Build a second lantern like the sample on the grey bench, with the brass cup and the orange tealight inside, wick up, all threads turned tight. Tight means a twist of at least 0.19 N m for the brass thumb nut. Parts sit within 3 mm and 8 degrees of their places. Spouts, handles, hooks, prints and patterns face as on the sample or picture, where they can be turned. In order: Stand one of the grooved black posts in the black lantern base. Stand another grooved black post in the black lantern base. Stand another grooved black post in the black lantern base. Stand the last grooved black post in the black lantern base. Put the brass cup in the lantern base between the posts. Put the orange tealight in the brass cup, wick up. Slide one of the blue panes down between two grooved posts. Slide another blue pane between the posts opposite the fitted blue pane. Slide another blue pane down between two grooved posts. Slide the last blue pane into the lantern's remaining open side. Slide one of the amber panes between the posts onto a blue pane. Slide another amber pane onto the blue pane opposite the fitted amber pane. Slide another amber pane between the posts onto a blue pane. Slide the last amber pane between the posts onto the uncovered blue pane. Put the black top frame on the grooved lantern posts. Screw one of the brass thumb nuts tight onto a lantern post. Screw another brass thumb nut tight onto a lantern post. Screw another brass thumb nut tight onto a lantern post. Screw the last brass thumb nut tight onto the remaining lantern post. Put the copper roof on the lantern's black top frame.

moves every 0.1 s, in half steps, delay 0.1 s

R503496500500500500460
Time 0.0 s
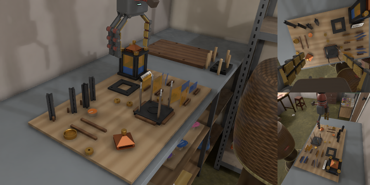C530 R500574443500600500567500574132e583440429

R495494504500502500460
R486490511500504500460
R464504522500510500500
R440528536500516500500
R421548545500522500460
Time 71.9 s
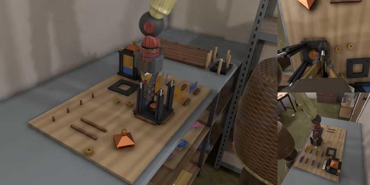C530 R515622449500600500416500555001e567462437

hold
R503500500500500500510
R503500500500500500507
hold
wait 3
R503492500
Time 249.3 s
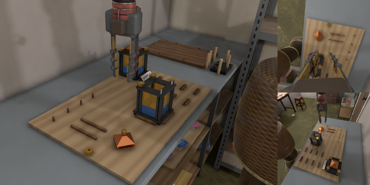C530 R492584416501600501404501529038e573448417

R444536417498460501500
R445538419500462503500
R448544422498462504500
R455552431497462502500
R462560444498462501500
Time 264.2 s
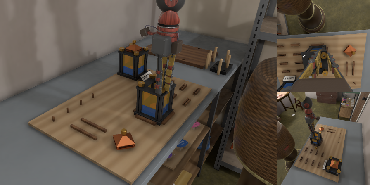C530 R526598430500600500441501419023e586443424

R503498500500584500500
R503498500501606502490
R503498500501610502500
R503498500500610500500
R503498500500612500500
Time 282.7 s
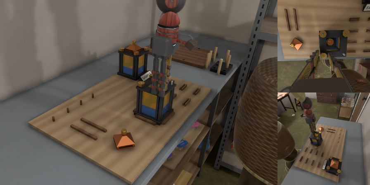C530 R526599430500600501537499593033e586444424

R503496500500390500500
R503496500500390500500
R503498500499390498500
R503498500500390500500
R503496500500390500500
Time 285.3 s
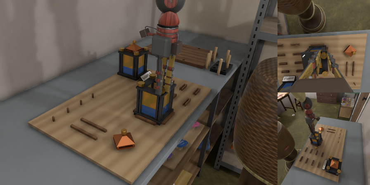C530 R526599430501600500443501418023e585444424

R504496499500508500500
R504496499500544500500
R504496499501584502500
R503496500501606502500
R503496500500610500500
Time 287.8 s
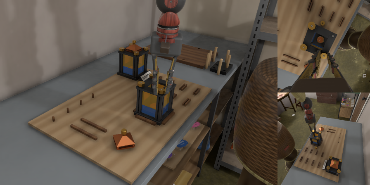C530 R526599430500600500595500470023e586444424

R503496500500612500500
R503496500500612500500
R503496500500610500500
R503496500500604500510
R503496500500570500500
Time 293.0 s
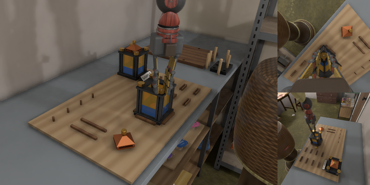C530 R526599430500600500402500479023e586444424

R503496500500544500500
R503496500500584500500
R503496500502608499500
R503496500502612499500
R503496500500612500500
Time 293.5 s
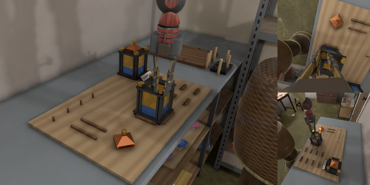C530 R526599430500600500411500546023e585444424

R503496500500612500500
R503496500500614500500
R503496500500616500500
R502496499501616502500
R504496499500614500500
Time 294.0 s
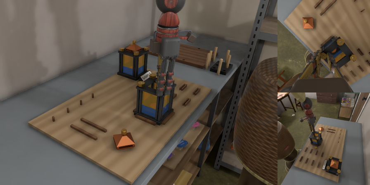C530 R526599430500600501489499599023e586444424

R503496498500614500500
R502498499498608501500
R501498502500570500500
R503498500500530500500
hold
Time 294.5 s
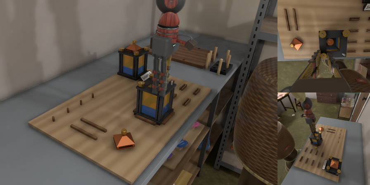C530 R526599430501600500556499583023e585444424

hold
R502496499500500500512
hold
hold
hold
hold
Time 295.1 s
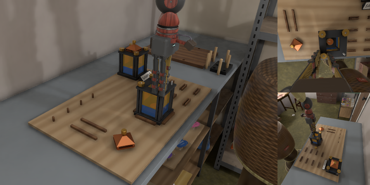C530 R526599430501600501557499582031e585444424

hold
R504496502498492501500
R504496502498454501500
R503494500500412500500
R504492499500388500500
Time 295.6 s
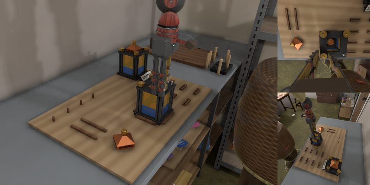C530 R526599430500600500538500592035e586444424

R502492499500384500500
R503492500500382500500
R503490500500388500500
R504474502500422500500
R504458505500460500503
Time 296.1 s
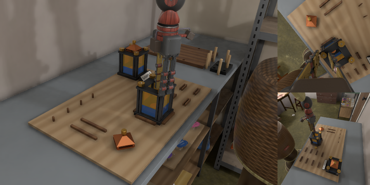C530 R526598430501600500444500583035e587442424

R505444524498474501500
R509446548500470500500
R511464580500464500500
R511488600500462500503
R513510609500462500500
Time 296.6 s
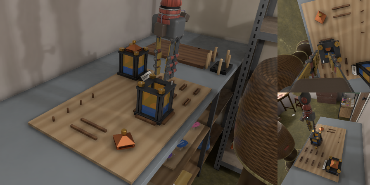C530 R528587441500600500422500563038e594438430

R514524603503462500500
R513542586503462500500
R513560566503462500500
R510582543503462500500
R507598525503462500500
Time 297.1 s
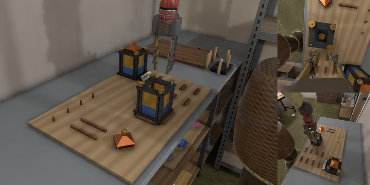C530 R530597464500600500406500533038e587445441

R504604512503464500500
R504598505501468502500
R504576499501476502500
R504550499501484502500
R503524498
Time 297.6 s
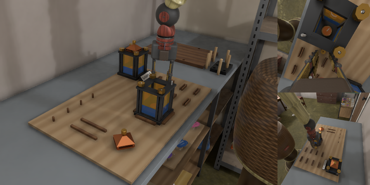C530 R530621466500600500400500507038e574459447

hold
hold
R503496500
R503500500
R501510502
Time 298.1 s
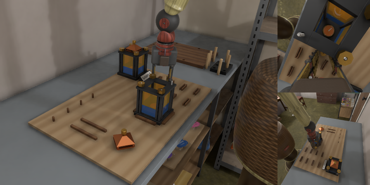C530 R530623466500600501400500505038e573460447

R502522503500498500500
R504528502
R503526500
R503514500
hold
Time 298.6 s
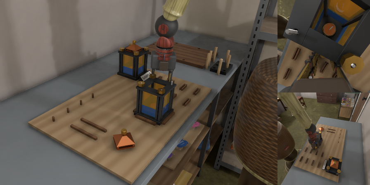C530 R530629466500600500400500504038e570465449

hold
R504496499500500500478
hold
hold
R500496500
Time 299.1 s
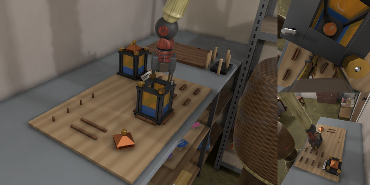C530 R531629466501600500400500504036e570465449

hold
hold
hold
hold
R503494500498500501491
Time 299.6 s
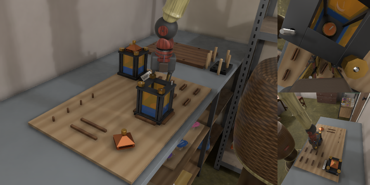C530 R530629466501600500400501504023e570465449

R503478500498496501500
R503458500500490500500
R503430500500482500500
R503408498500476500500
R503394498500470500500
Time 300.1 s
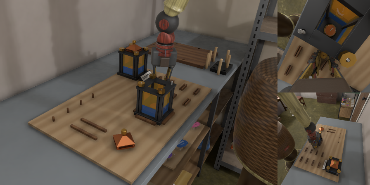C530 R530620466500600500400500495022e577456446

R505390494500468500500
R506390488499468498500
R505390481499466498500
R509392473499466498500
R514394466499466498500
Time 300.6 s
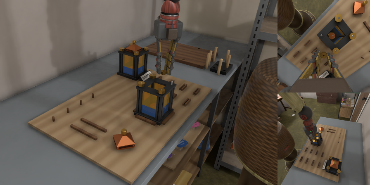C530 R531592463500600501406500467022e594440437

R517396459500466500500
R519402453499466498500
R519418453499466498500
R516440455499464498500
R515474463499462498500
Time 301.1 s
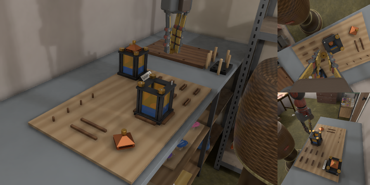C530 R535569452500600501420500441022e611430428

R511508471499462498500
R508546481497464500500
R507574490498464501500
R508590497498468501500
R506588498501472502500
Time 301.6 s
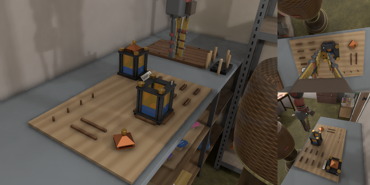C530 R537579447501600500443500418022e604434429

R504568499501480502500
R504542499501488502500
R503518500
hold
hold
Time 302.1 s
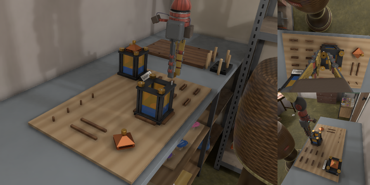C530 R537592446500600501454501411022e597438430

hold
R503502500
R503508500
R503512500
R503510500500502500500
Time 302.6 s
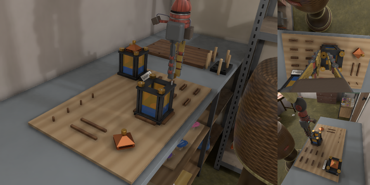C530 R537593446500600500454501411022e595439431

R503506500500516500500
R503504500498530501500
R503502500498540501500
R506502501500542500500
R503500500501540502500
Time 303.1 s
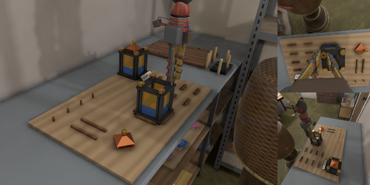C530 R537596447500600500436500423022e594440431

R503500500501540502500
R503502500500540500500
R504506502500542500500
R504508502500542500500
R504508499500538500500
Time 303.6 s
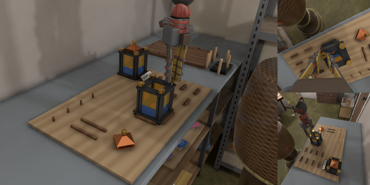C530 R537597447500600500413500451022e593441432

R503504500500524500500
hold
hold
hold
R503500500500542500500
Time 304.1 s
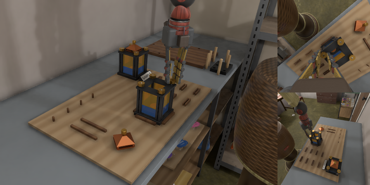C530 R537598447500600500406500465022e592441432

R504500502500586500500
R506500501500608500500
R506500501500610500500
R506500501500610500500
R504500499500610500500
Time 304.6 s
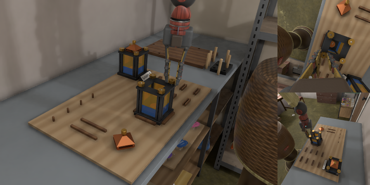C530 R538598447500600500408500540022e593441432

R504500499502610499500
R504500499500612500500
R504500499500612500500
R504500499500610500500
R504500499500610500500
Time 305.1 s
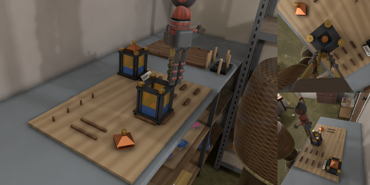C530 R538598446500600500481500598022e593441432

R504498499500610500500
R503498498500610500500
R503498498500610500500
R503498498500612500500
R503498498500612500500
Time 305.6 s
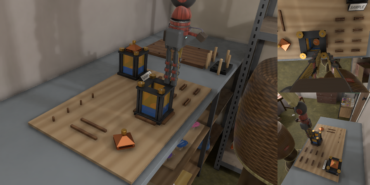C530 R538598446500600500571500571022e593441431

R502498499500610500500
R502498499500610500500
R502498499500610500500
R502498499500610500500
R502498499500610500500
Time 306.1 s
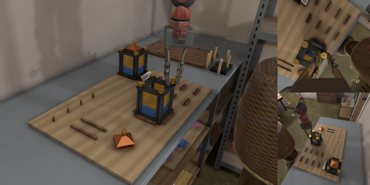C530 R537598446500600500598500481022e593441431

R503498500500610500500
R503496500500612500500
R501496502500612500500
R503496500500610500500
R503496500500604500510
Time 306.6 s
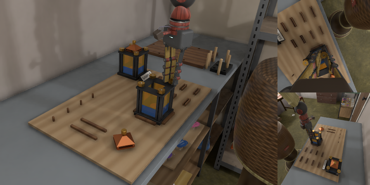C530 R537598446500600500539500408022e592441432

R503496500500570500500
R503496500500532500500
R503496500500508500500
R503498500500502500500
hold
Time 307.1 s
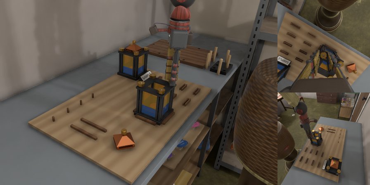C530 R537598446500600500498500400033e592441432

hold
hold
hold
R502496499500454500500
R503496498500408500500
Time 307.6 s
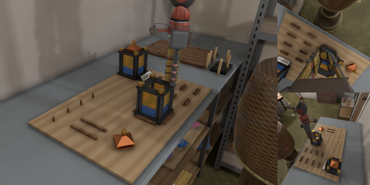C530 R537598446500600500508500400033e592441432

R504496499500384500500
R504496499500384500500
R506496501500384500500
R506498501500384500500
R506498501500384500500
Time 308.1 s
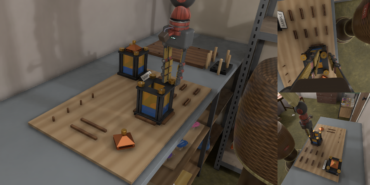C530 R537598446500600501589500455033e593441431

R504498499500382500500
R503496500500382500500
R504496502500384500500
R504496502500384500500
R504496502500384500500
